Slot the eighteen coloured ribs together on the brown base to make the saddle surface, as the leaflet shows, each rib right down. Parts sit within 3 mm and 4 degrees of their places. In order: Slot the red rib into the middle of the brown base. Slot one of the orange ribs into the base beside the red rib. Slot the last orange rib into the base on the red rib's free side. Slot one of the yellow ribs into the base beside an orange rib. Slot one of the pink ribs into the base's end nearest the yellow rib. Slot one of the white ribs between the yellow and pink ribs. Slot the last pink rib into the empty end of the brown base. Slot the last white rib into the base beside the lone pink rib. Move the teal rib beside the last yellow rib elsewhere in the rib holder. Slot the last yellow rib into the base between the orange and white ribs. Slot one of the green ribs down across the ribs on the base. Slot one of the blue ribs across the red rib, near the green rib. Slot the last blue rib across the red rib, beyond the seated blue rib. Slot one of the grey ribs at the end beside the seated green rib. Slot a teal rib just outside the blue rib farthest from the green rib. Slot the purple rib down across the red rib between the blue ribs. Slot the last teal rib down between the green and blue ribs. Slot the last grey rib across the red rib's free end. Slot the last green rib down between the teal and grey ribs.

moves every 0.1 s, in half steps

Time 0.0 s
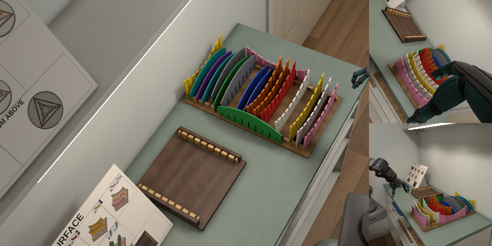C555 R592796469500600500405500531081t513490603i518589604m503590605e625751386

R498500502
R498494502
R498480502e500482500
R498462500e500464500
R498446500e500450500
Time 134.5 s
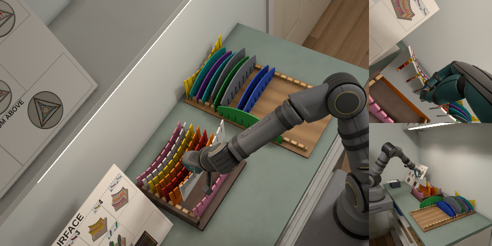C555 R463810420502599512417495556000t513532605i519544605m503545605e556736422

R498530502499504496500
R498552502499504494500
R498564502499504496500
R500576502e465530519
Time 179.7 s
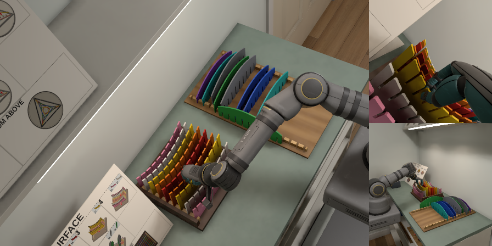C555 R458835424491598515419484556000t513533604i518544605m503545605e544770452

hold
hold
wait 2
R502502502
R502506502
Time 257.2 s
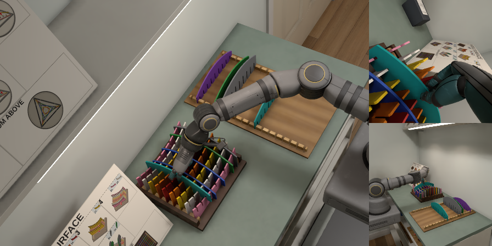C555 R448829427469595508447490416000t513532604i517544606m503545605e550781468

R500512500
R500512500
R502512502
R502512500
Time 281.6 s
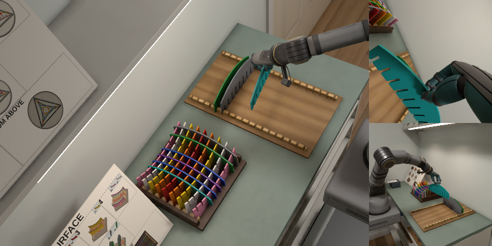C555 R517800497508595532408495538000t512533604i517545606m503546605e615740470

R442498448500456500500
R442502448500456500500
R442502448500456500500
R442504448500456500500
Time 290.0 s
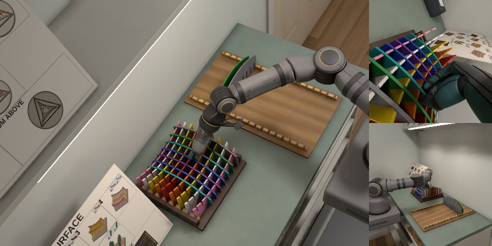C555 R463834448475595520445503416013t513526605i518552606m503553605e562783482

R502460502m500499500
R505430507500504500500
R509414516500508500500e514464503
R514424530498518500500
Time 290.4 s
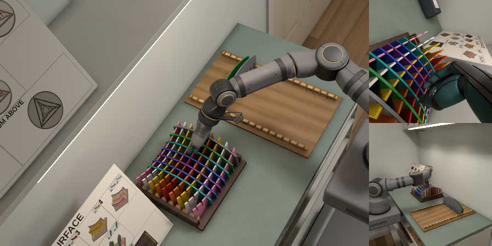C555 R463825449475595520443503418013t513527605i518552606m503552605e563778482

R521450544498528500500
R528476557498536502500
R531490564498540502500
R534498569498542502500
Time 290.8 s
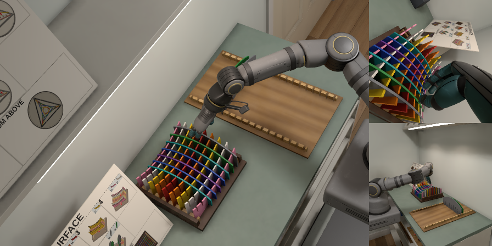C555 R468818458479595524429502430013t513527605i518552606m503552605e571772485

R534500569498544500500e548470513
R534500569498544500500
R532500569498542502500
R532498569500542502500
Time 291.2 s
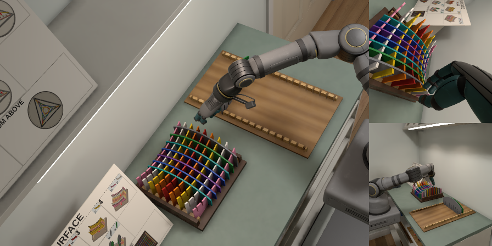C555 R473818470485595527413500451013t513527605i518552606m503552605e579766487

R532500569500542502500
R532498569500542502500e531470497
R532500569500544502500e529474496
R532498570500544502500
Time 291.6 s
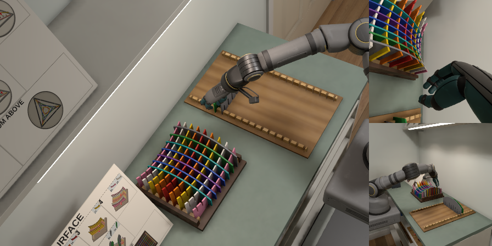C555 R479818483491595529403499475013t513527605i518552606m503552605e585761486

R532500569500542502500
R532500570500542502500
R532500569500542502500
R532498569500544502500
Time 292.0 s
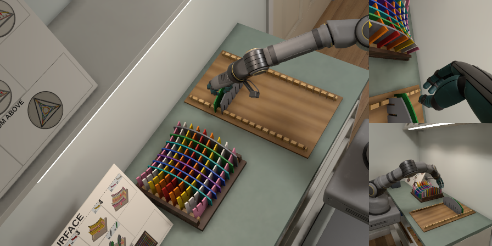C555 R485818495498595530400497501013t513527605i518552606m503552605e589756485

R532498569500544502500e510484492
R532498570500542502500e507490495
R533500571500542500500e505492497
R532500569502542500500e501492496
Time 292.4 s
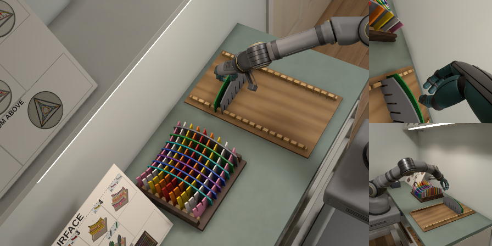C555 R491818507505595529404497527013t513527605i518552606m503552605e590754483

R530502566502542502500
R528510559502538502500
R525520553502532502500
R517534536500522500500
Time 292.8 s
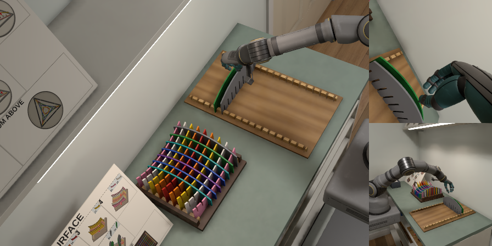C555 R496820518510595528413495549013t513527605i518552606m503552605e590753483

R509542523500514500500
R504532511
R501516504
hold
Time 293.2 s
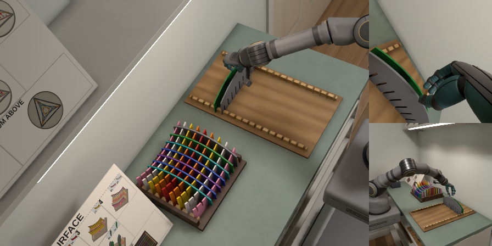C555 R497825521512595527416495554013t513527605i518552606m503552605e588755484

hold
hold
R500510500
R500522500
R500532500
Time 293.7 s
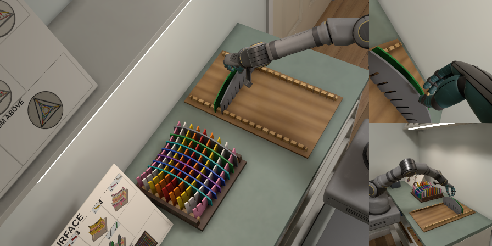C555 R497827521512595527416495554013t513527605i518552606m503552605e588756484

R500536500e496520509
R500530500
R500524500
R500512500
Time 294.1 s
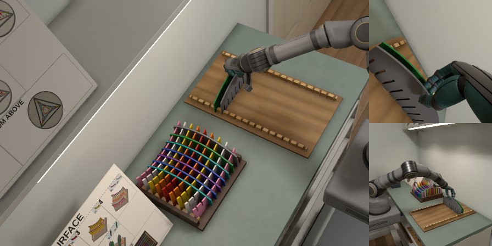C555 R497833521512595527416495554013t513527605i518552606m503552605e587759486

hold
hold
Rt500503500i500497500m500497500
Rt500505500i500494500m500495500
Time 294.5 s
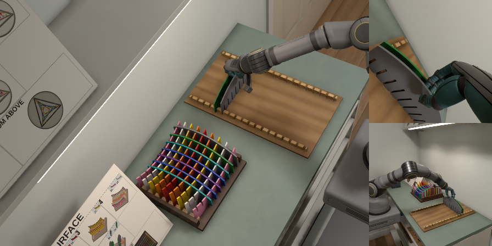C555 R497833521512595527416495554012t513527605i518551606m503552605e587759486

Rt500505500m500495500
Rt500505500i500494500m500495500
Rt500505500i500494500m500495500
Rt500501500i500498500m500495500
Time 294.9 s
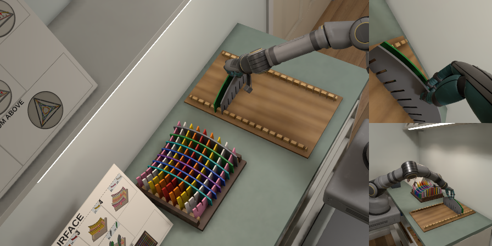C555 R497833521512595527416495554001t513532605i518546606m503546606e587759486

Rt500505498i499496498m500499499
Rt501510496i499495497m501499498
Rt502514495i499494497
Ri499495497m500499499
Ri500495497
Rt501512495i500495497
hold
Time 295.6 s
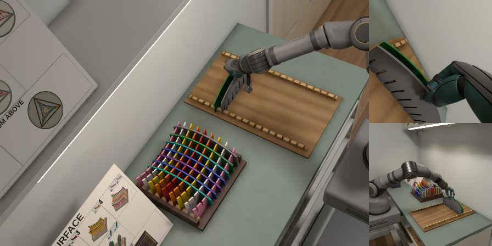C555 R497833521512595527416495554000t513531604i518543606m503545604e587759486

hold
R500482500502500498500
R500462500505500497500
R500436498
R500414498
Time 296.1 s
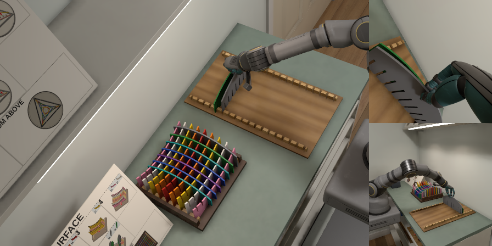C555 R497828521513595529416495554000t512531604i518543606m503545604e587756484

R500392500e519464480
R500376500500500498500e519464480
R497372495500498498500e515468479
R493378484500494498500e511470478
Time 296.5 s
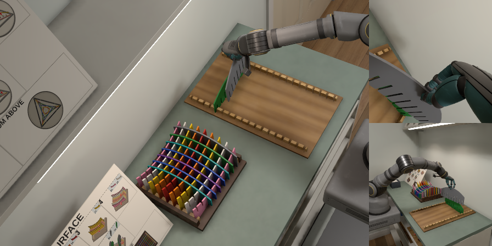C555 R497808520514595530416495554000t511531604i518542605m503546605e590750480

R480404461500484500500e504478480
R467434437500472500500t503512496i499497498e499484487
R455466416500464500500e493492492
R449486405500458500500e488498497
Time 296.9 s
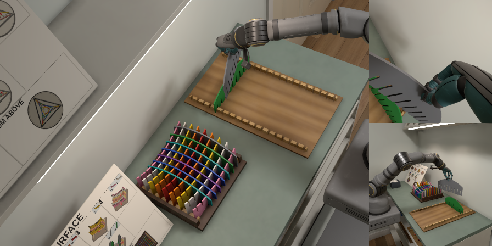C555 R492795511510594531409495541000t511531604i517542605m503546605e590747478

R447498398500456500500e484504500
R447502398500456500500e479508502
R447502398500456500500e475512503
R447502398500456500500e469516501
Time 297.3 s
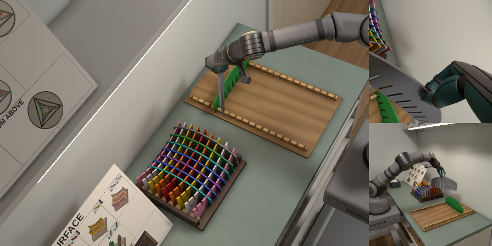C555 R483795493501594533401495516000t511531604i517542605m503546605e587748478

R447502396500456502500e465518502
R447502396500456502500e461522502
R445502398500456502500
R447502398498456500500
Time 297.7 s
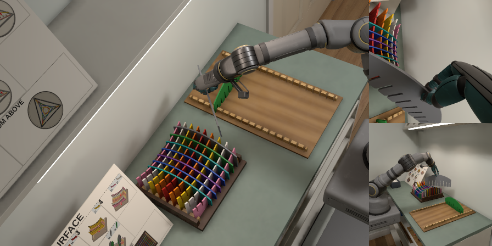C555 R473795475492594532401495489000t511531604i517542605m503546605e580751478

R446502400498456500500
R447502398500456500500
R447502398500454502500t504512496i500497498e437536488
R447502398500454502500e434540483
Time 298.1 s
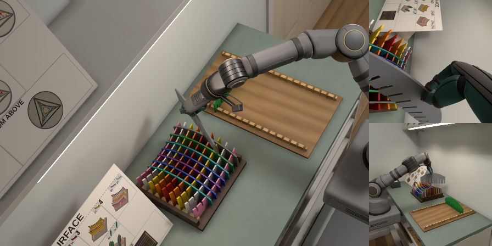C555 R463795456484594529407495463000t512531604i517542605m503546605e570756475

R446502400500456502500e432542475
R446502400500456500500e432542464
R446500400500456500500
R448500400500456500500
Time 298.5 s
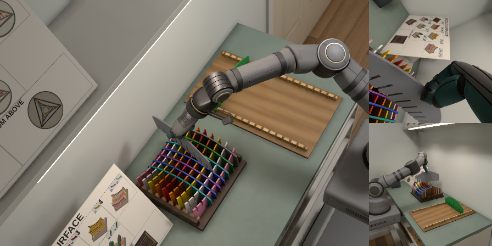C555 R453796438477594524421496439000t512531604i517542605m503546605e557763470

R451500407498460502500
R455502416498464502500
R462504430500470502500
R469508444500474502500
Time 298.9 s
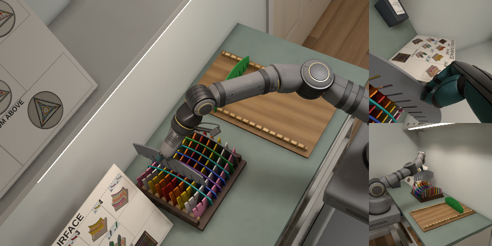C555 R445797423472595517436495423000t512531604i517542605m503546605e546769458

R478516458500480502500
R486522472500486502500
R493518484
hold
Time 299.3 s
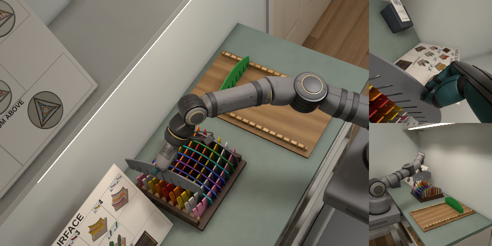C555 R442800416470594514444495417000t512531604i517542605m503546605e543772451

hold
hold
hold
hold
hold
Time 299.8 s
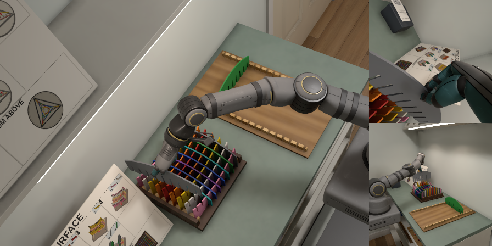C555 R442800416470594514444495417000t512531604i517542605m503546605e543772451

hold
R502498502
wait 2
R502500502498504500500
R502500502498508502500
R502502502495510503500
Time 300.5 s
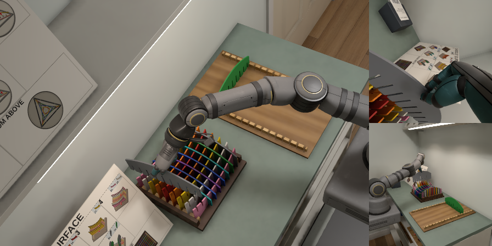C555 R442801416470594514442494419000t512531604i517542605m503546605e543772452

R502502500495512503500
R502502500493514503500
R502504500493514503500e506502518
R502514502495512503500t504513496i500496498
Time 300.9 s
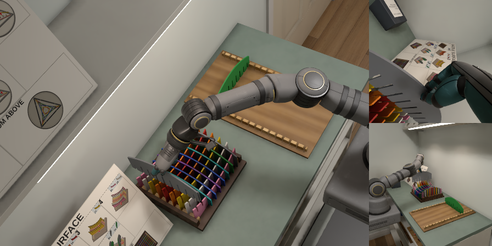C555 R442802416470594513436490424000t512531604i517542605m503546605e544771455

R502526502497508503500
R502532502498506502500
R502534502
R502532502
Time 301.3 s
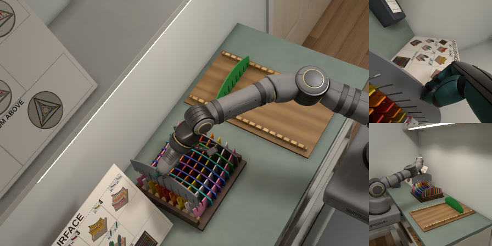C555 R442807416469594513433488426000t512532604i518543606m503546605e545773458

R502532500
R502530500
R502530500
R500528502
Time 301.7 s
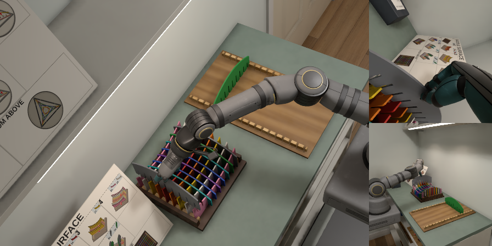C555 R442813416469594513433488426000t512532604i518543606m503546605e545775459

R502528502
R502518502
hold
hold
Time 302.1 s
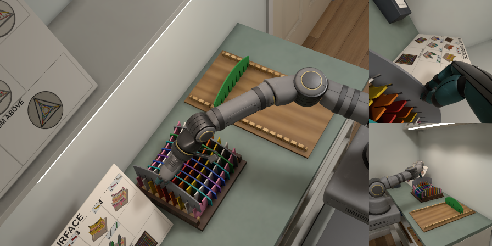C555 R442816416469594513433488426000t512532604i518543606m503546605e545776459

hold
R502498500500498500500
R500500502500496498500
R500504502
R500508502
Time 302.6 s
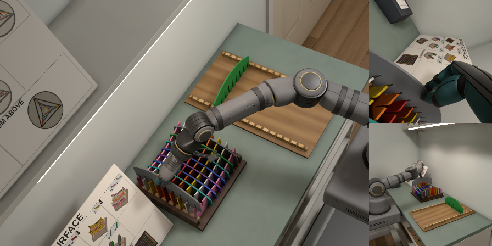C555 R441817416470595512435489425000t512532604i518543606m503546605e544777459

R502510500
R502512500
R502512500
R502512502
